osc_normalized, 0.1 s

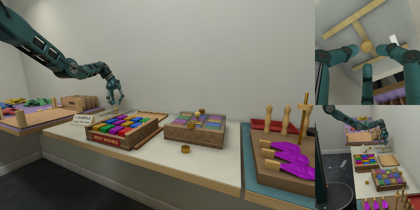R 644 33 81, 0 0 -100, -45 89 0, 35, tips 0 -26 152, 22 13 152, -22 13 152. Base. Camera -111 -645 261, 88 42 -21, 42 -91 -4

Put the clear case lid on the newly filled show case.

[0.006, -0.003, -0.065, 0.000, 0.000, 0.000, 0.53, 0.000, 0.000, 0.000, 0.000, 0.000, 0.000, 0.000, 0.000, 0.000, 0.000, 0.000, 0.000]
